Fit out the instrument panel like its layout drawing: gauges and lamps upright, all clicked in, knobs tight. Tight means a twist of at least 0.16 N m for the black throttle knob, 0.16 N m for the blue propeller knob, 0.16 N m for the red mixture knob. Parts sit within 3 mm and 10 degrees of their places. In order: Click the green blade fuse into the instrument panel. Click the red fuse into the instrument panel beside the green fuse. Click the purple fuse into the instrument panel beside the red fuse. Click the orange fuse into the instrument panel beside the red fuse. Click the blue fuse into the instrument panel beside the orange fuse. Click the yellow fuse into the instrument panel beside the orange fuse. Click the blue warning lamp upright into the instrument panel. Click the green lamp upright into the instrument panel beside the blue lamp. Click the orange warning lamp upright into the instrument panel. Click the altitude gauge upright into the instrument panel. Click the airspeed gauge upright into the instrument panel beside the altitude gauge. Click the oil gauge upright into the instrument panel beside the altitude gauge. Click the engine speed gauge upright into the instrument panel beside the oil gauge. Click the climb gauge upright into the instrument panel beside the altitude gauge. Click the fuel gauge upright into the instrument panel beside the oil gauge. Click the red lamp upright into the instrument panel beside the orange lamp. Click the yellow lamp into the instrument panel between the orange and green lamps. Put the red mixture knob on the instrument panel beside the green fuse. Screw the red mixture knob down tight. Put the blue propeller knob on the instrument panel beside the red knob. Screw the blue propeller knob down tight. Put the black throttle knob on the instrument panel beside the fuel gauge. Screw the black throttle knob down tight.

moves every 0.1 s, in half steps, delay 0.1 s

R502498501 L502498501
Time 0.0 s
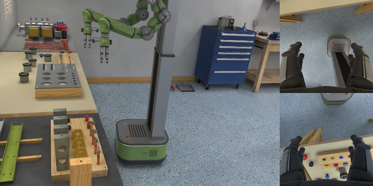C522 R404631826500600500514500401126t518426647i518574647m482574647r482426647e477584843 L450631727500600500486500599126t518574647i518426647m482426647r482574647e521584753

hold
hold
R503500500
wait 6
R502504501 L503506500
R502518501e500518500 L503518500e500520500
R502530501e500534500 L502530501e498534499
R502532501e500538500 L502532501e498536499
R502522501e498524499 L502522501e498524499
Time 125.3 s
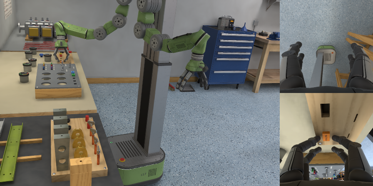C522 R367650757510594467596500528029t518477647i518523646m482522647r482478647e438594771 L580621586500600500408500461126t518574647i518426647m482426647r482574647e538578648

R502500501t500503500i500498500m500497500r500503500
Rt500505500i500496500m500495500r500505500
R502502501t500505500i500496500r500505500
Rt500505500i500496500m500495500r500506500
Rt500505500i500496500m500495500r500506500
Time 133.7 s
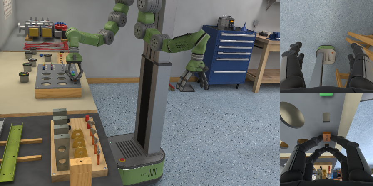C522 R417640639510594467596500529018t519484647i518518646m482508646r482493646e450592724 L580621586500600500408500461126t518574647i518426647m482426647r482574647e538578648

Rt500496500m500509500r500489500
Rt500499500i500503500m500508500r500490500
Ri500499500r500493500
Ri500497500m500503501
R502490504
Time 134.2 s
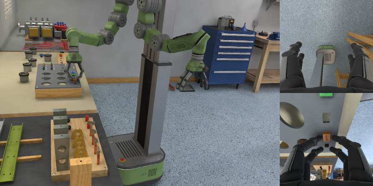C522 R417640639510594467596500529025t519481647i518521646m482518646r482482646e450592724 L580621586500600500408500461126t518574647i518426647m482426647r482574647e538578648

R502482504500502500500t500503500m500498500r500502500
R502484504t500505500i500495500m500495500r500504500
R503490502t500505500m500495500r500504500
Rt500504500i500495500m500496500r500504500
Rt500501500i500498500m500499500r500501500
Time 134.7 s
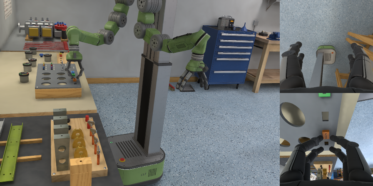C522 R417638639510594467596500528014t519486647i518516646m482514647r482485646e451592724 L580621586500600500408500461126t518574647i518426647m482426647r482574647e538578648

R499500502t500507497i500490496m500489496r500510496
R499504502t500501500i500498500m500499500r500502500
R500512503t500505499i500493498m500493498r500506498
R502520504t500510496i500486494m500486494r500514494
R501528506t500498501i500503503m500503502r500497502
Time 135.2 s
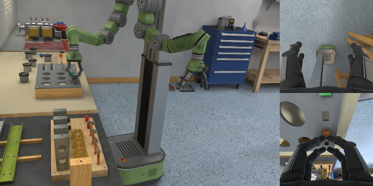C522 R417639638510594467596500528000t519492645i518507643m482506644r482493644e451591724 L580621587500600500408500461126t518574647i518426647m482426647r482574647e538578648

R501534506t500496501i500506504m500506502
R503532507t500494502i500510506m500506502r500495502
R501530506i500512507
R501518506t500493503i500514508
R501506506t500489503i500519508m500504500r500496500
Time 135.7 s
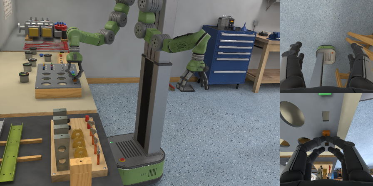C522 R417639638509594467596501528000t518491645i518504642m482512647r482488646e451591724 L581621587500600500408500461126t518574647i518426647m482426647r482574647e538578648

R501498506t500486502i500526507m500507500r500493500
R503494507t500494500i500529506
Rt500500499i500526505
Ri500507500m500502500
R503496502i500491498
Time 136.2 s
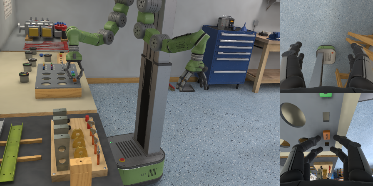C522 R417638639510594468596500528037t518480647i518532650m482518647r482482646e451592724 L580621586500600500408500461126t518574647i518426647m482426647r482574647e538578648

Rt500501500i500488497
R499506502i500491498
R499516502t500502500i500495499m500497500r500503500
R500514503t500505500i500494500m500495500r500505500
R502506504t500505500i500494500m500495500
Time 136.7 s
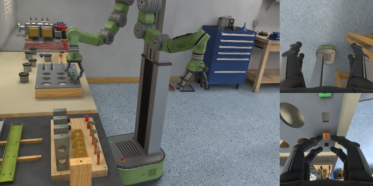C522 R417640639510594468596500528022t518482647i518520647m482518647r482483647e451592725 L580621586500600500408500461126t518574647i518426647m482426647r482574647e538578648

Rt500505500i500494500m500495500r500505500
Rt500500499i500499500m500495500r500505500
Rt500500499m500495500r500505500
Ri500500499m500495500r500505500
Rm500495500r500505500
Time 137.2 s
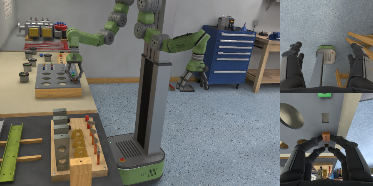C522 R417641639510594467596500528017t518483647i518517647m482509647r482491647e451592725 L580621586500600500408500461126t518574647i518426647m482426647r482574647e538578648

Rm500495500r500505500
Rt500514494i500479491m500481489r500519489
Rt500528485i500460476m500463473r500536473
Rt500537475i500450460m500454456r500546456
Rt500532481i500456469m500460466r500540467
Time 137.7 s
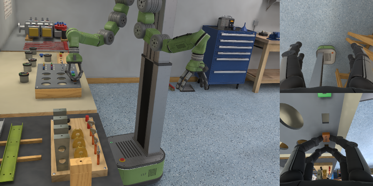C522 R417641639510594467596500528012t518486645i518514646m482505645r482495645e451592725 L580621586500600500408500461126t518574647i518426647m482426647r482574647e538578648

R500498503t500526486i500463477m500466475r500533476
Rt500519491i500471485m500474483r500526484
R500494503t500516493i500475488m500478487r500522487
R500488503
Rt500519491i500472486m500474484r500525485
Rt500524488i500467481m500470479r500530480
Rt500527485i500462476m500465474r500534475
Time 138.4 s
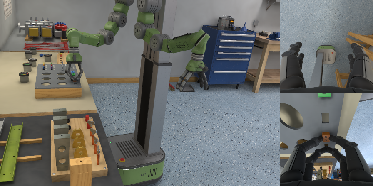C522 R417641639510594467596499528013t518486646i518514646m482505645r482495645e451592725 L580621586500600500408500461126t518574647i518426647m482426647r482574647e538578648

Rt500530482i500458471m500462469r500538470
Rt500524487i500465479m500468478r500532478
R502494501t500509497i500487495m500488494r500512494
R500498503t500499500i500501500m500501500r500499500
Rt500498500i500501500m500501500r500499500
Rt500498500i500501500m500501500r500499500
Rt500498500i500501500m500501500r500498500
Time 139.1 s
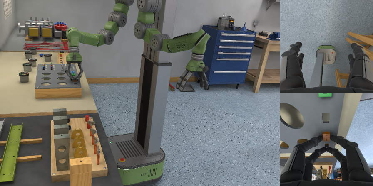C522 R417640639510594467596500528018t518484646i518517647m482507646r482493646e451592725 L580621586500600500408500461126t518574647i518426647m482426647r482574647e538578648

Rt500496500i500504499m500506500r500494500
R502500504t500497500i500504499m500510500r500490500
Rt500499500i500503500m500510501r500490501
Ri500500501
hold
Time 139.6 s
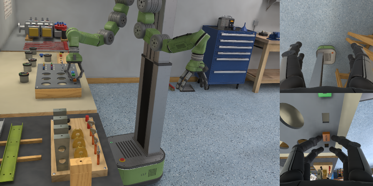C522 R417640639510594467596500528024t518481646i518521647m482518647r482482646e451592725 L580621586500600500408500461126t518574647i518426647m482426647r482574647e538578648

Rm500502500
R502494501r500499500
R502490501
R500480503
R500474503t500497500i500503499m500503500r500496500
R500472503t500491500i500508499m500509500r500491500
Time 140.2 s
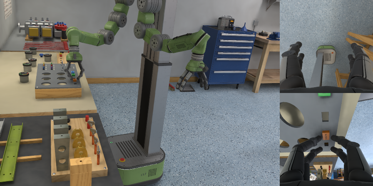C522 R417637639510594467596500528024t518480646i518520647m482520646r482481646e451591724 L580621586500600500408500461126t518574647i518426647m482426647r482574647e538578648

R500476503t500486500i500513500m500514500r500486500
R500486503t500484500i500517500m500517500r500483500
R500494503
hold
hold
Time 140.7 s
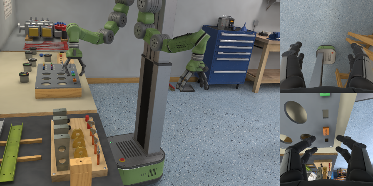C522 R417634639510594467596500528061t518461646i518539646m482538646r482462646e450591724 L580621586500600500408500461126t518574647i518426647m482426647r482574647e538578648

hold
B505498500
B514495500
B525491500
B534488501
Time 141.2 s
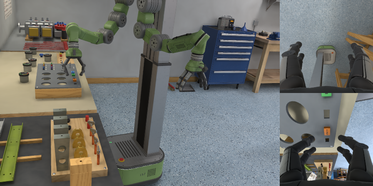C522 R413633639509594467596501528063t518461646i518539646m482539646r482461646e444591723 L576621586499600500408499461126t518574647i518426647m482426647r482574647e532578648

B542485501
B548482500
B552481500
B554480501
B554480501
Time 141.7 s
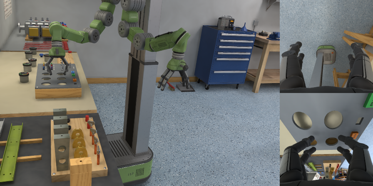C522 R383634636510594467596500528063t518461646i518539646m482539646r482461646e416591721 L546621584500600500408500461126t518574647i518426647m482426647r482574647e504578646

B553480500
B550482500
B545484501
B538486501
B530489500
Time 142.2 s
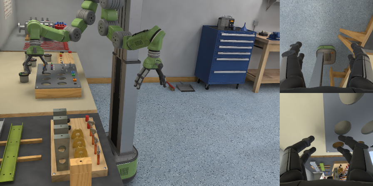C522 R355634634510594468596499529063t518461646i518539646m482539646r482461646e389591719 L518621582500600500408500461126t518574647i518426647m482426647r482574647e477578644

B521492500
B510496500
hold
hold
hold
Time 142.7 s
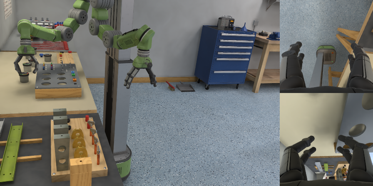C522 R350634633510594467596500529063t518461646i518539646m482539646r482461646e383591719 L513621582500600500408500461126t518574647i518426647m482426647r482574647e472578643

hold
hold
hold
hold
hold
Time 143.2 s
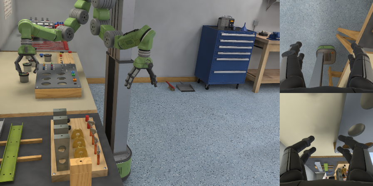C522 R350634633510594467596500529063t518461646i518539646m482539646r482461646e383591719 L513621582500600500408500461126t518574647i518426647m482426647r482574647e471578643

hold
R496490522
R484484545502500501500
R475486568504500501500
R471490585504500501500
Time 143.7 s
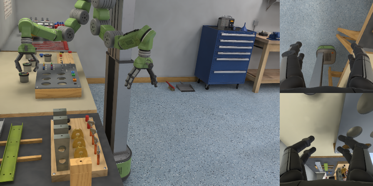C522 R348632640509594468596500529063t518461646i518539646m482539646r482461646e383593723 L513621582500600500408500461126t518574647i518426647m482426647r482574647e471578643

R467494597504500501500
R465496606506500502500
R464498607507500500500
R464500607507500500500
R464502607506500502500
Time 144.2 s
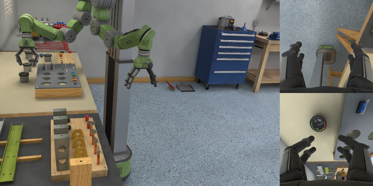C522 R338630666508596472596500528063t518461646i518539646m482539646r482461646e384597737 L513621582500600500408500461126t518574647i518426647m482426647r482574647e471578643

R464502607506500502500
R464500607507500500500
R464500607507500500500
R464500607509500501500
R461500608
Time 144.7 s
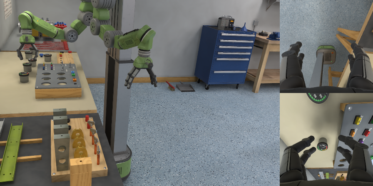C522 R328630698507597477596500528063t518461646i518539646m482539646r482461646e386597749 L513621582500600500408500461126t518574647i518426647m482426647r482574647e471578643

R461500608506498502500
R464502607508498503500
R466502609509500501500
R467500610
R469500611506500502500
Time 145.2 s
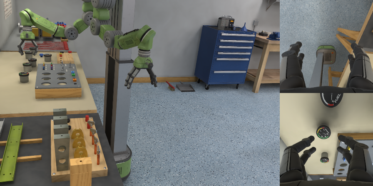C522 R319631724506598481596500529063t518461646i518539646m482539646r482461646e385594756 L513621582500600500408500461126t518574647i518426647m482426647r482574647e471578643

R469502611508500503500
R470500609508500503500
R470500609506500502500
R470500609507500500500
R470500609509500501500
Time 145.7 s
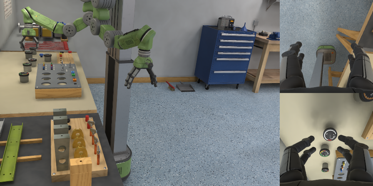C522 R310631753504599486596500529063t518461646i518539646m482539646r482461646e381590763 L513621582500600500408500461126t518574647i518426647m482426647r482574647e471578643

R470500609508500503500
R468500608506500502500
R468498608506500502500
R470500609508500503500
R470500609508500503500
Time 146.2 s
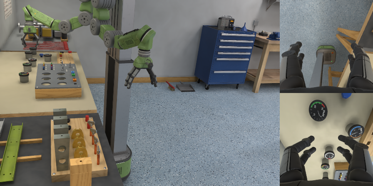C522 R302631782503600491596500529063t518461646i518539646m482539646r482461646e372586772 L513621582500600500408500461126t518574647i518426647m482426647r482574647e471578643

R470498606e466468540 Le500502500
R471500608505500504500e465468544
R471502608508502503500e464474546
R470508606508502503500
R469512604506500505500
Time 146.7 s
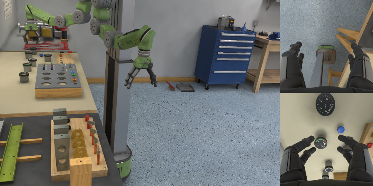C522 R293632815502600496596499528063t518461646i518539646m482539646r482461646e361578785 L513621582500600500408500461126t518574647i518426647m482426647r482574647e471579643

R477526587506500505500
R482534566506500505500
R490534537505500504500
R498526513
R502516501
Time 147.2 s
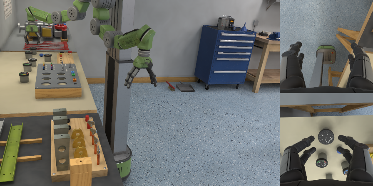C522 R288640830500600499596500528063t518461646i518539646m482539646r482461646e356576793 L513620582500600500408500461126t518574647i518426647m482426647r482574647e471579643

R501506498
hold
hold
hold
hold
hold
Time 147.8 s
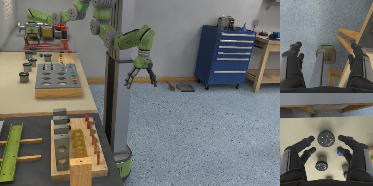C522 R288641829500600500596500528063t518461646i518539646m482539646r482461646e356577793 L513620582500600500408500461126t518574647i518426647m482426647r482574647e471579643

hold
R503500500
hold
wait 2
R501512498
R501524498
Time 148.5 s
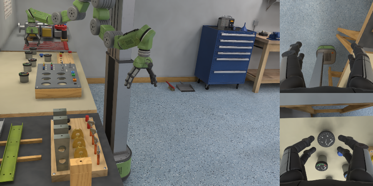C522 R288643829500600499596500528063t518461646i518539646m482539646r482461646e356577792 L513620582500600500408500461126t518574647i518426647m482426647r482574647e471579643

R500526500501500498500
R500524500
R503518500
R503508500
hold
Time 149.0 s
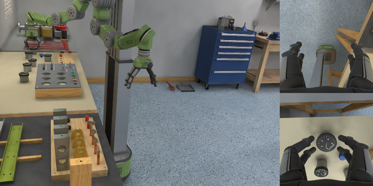C522 R288648829501600500596499528063t518461646i518539646m482539646r482461646e355578792 L513620582500600500408500461126t518574647i518426647m482426647r482574647e471579643

R502500501
Rt500503500i500497500m500497500r500503500
Rt500505500i500495500m500495500r500505500
Rt500505500m500495500r500505500
R503500500t500505500i500495500m500495500r500505500
Rt500505500i500495500m500495500r500505500
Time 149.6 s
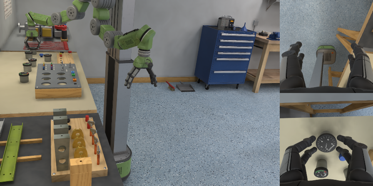C522 R288648829500600500596500528054t518466646i518535646m482535646r482465646e355578792 L513620582500600500408500461126t518574647i518426647m482426647r482574647e471579643

Rt500505500i500495500m500495500r500505500
Rt500505500i500495500m500495500r500505500
Rt500499500i500500501m500495500r500505500
Rt500507498i500490498m500490498r500510498
Rt500523492i500467488m500468488r500531488
Rt500537483i500450473m500451473r500548473
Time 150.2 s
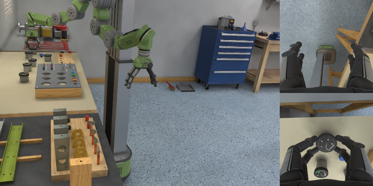C522 R288648829500600500596500528044t518470646i518530646m482529647r482471646e355578792 L513620582500600500408500461126t518574647i518426647m482426647r482574647e471579643

Rt500540480i500447468m500448468r500553468
hold
Rr500551469
Ri500447468
Rr500550470
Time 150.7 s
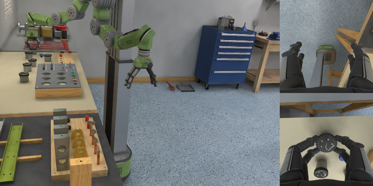C522 R288648829501600500596499528040t520473645i518529646m482527646r482474645e355578792 L513620582500600500408500461126t518574647i518426647m482426647r482574647e471579643

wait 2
R502490501
R501478498
R504456495500498500500
R507436487500494500500
R510426470500492500500
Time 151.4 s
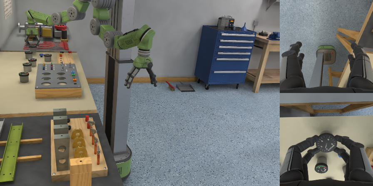C522 R289638827500600500595500531040t520473645i518529646m482527646r482474645e357577791 L513620582500600500408500461126t518574647i518426647m482426647r482574647e471579643

R518426449500492500500
R524436426500490500500
R527452408498490499500
R530470398498490499500
R531482396500490497500
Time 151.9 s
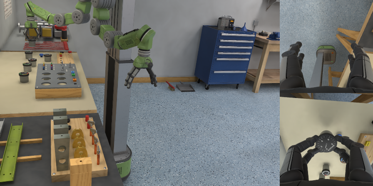C522 R294625807499600501592501538040t520473645i518529646m482527646r482474645e365579780 L513620582500600500408500461126t518574647i518426647m482426647r482574647e471579643

R532492395500490497500
R532498395498490499500
R532500395497488498500
R531500396497488498500i501447467m501449468r501550469
R531500396498490499500i501447467m501449468r501550469
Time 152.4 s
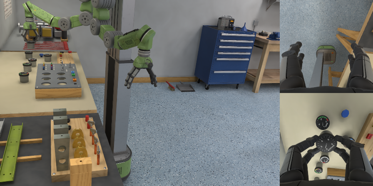C522 R303624779499600501588500547040t520473645i518529646m482527646r482474645e376583768 L513621582500600500408500461126t518574647i518426647m482426647r482574647e471579643

R532500395498490499500i501447467m501449468r501550470
R532500395498490499500i501447467m501449468r501550470
R532500395498490499500i501447467m501449468r502550470
R532500397498490499500i502447467m502449468r502550470
R532500397498490499500i502447467m502449468r502550470e520492475 Le500502500
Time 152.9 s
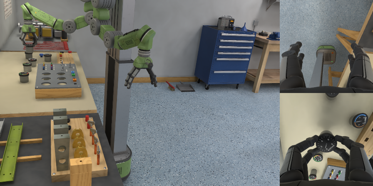C522 R311624750500600501583500555040t520473645i518529646m482527646r482474645e384585759 L513621582500600500408500461126t518574647i518426647m482426647r482574647e471579643

R532498397498490499500i502447467m502449468r502550470e516488475 Le500504500
R534498396498490499500t498538481i502447467m502449468r502550470e510494475
R537500398498490499500i502447467m502449468r502550470
R542500402498488499500i502447467m502449468r502550470
R547500405497488500500i502447467m502449468r502550470
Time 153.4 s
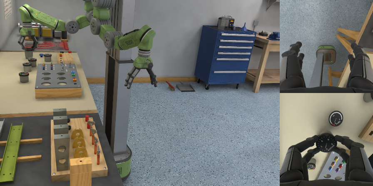C522 R322625719500600501577499564040t520473645i518529646m482527646r482474645e387584752 L513621582500600500408500461126t518574647i518426647m482426647r482574647e472579643

R553498407497490500500i502447467m502449468r502550470
R559498409498490499500i502447467m502449468r502550470
R561498413498490499500i502447467m502449468r502550470
R562498414498490499500i502447467m502449468r502550470
R564498415498490499500i502447467m502449468r502550470
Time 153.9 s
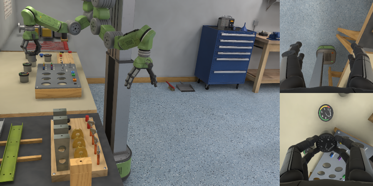C522 R336625696500600501571499570040t520473645i518529646m482527646r482474645e390585745 L513621582500600500408500461126t518574647i518426647m482426647r482574647e471579643

R562498414497490500500i502447467m502449468r502550470
R562498414498490499500i502447467m502449468r502550470
R562498414498490499500i502447467m502449468r502550470
R562498414498490499500i502447467m502449468r503550470
R562498414497490500500i503447467m503449468r503550470 Le499492502
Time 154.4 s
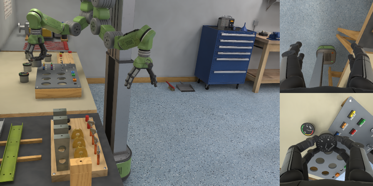C522 R355625669500600501563499577040t520473645i518529646m482527646r482474645e392584734 L513621582500600500408500461126t518574647i518426647m482426647r482574647e471579643

R562496414497490500500i503447467m503449468r503550470
R564498415498490499500i503447467m503449468r503550470
R561500416498490499500i503447467m503449468r503550470 L500498503
R555502424497492500500i503447467m503449468r503550470
R545504438497494500500t498537482i503447467m503449468r503550470
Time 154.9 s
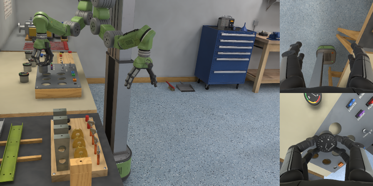C522 R370626648500600502557499582040t520473645i518529646m482527646r482474645e394582718 L513621582500600500408500461126t518574647i518426647m482426647r482574647e471578643

R527508463496496499500i503447467m503449468r503550470
R513512485i503447467m503449468r503550470
R505508496498498499500i503447467m503449468r503550470
R500504503i503447467m503449468r503550470
Ri503447467m503449468r503550470
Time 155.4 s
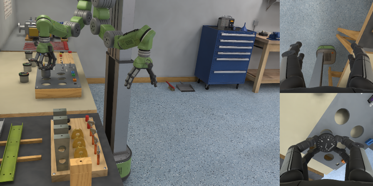C522 R374628643500600501555499584040t520473645i518529646m482527646r482474645e395582714 L513621582500600500408500461126t518574647i518426647m482426647r482574647e471578643

Ri503447467m503449468r503550470
Ri503447467m503449468r503550470
Ri503447467m503449468r503550470
Ri503447467m503449468r503550470
Ri503447467m503449468r503550470
Ri503447467m503449468r503550470
R499496504i503447467m503449468r504550470
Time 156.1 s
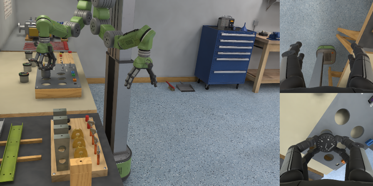C522 R374628643500600500555499584040t520473645i518529646m482527646r482474645e395582715 L513621582500600500408500461126t518574647i518426647m482426647r482574647e471578643

Ri503447467m504449468r504550470
Ri503447467m504449468r504550470
Ri504447467m504449468r504550470
Ri504447467m504449468r504550470
R502502504i504447467m504449468r504550471
R503512502500496500500i504447467m504449468r504550471
R503518502499494502500i504447467m504449468r504550471
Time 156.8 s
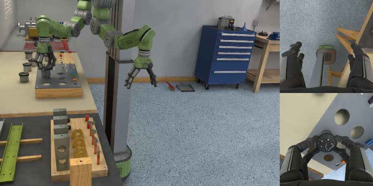C522 R374630643500600501553499585040t520473645i518529646m482527646r482474645e395583715 L513621582500600500408500461126t518574647i518426647m482426647r482574647e471578643

R502516501i504447467m504449468r504550470
R500516503i504447467m504449468r504550470
R500516503i504447467m504449468r504550471
R500512503i504447467m504449468r504550471
R500506503t498537482i504447466m504449468r504550470
